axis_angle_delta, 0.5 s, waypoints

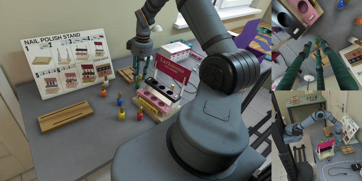R 550 -194 82, 0 0 -100, -14 99 0, 38. Base. Camera -16 258 582, 61 -47 -64, -56 -82 8

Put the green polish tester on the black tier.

position: 0.0 0.0 -1.8; rotation: 0.46 -0.87 -0.18 0.2
base: 0.0 0.0 0.0
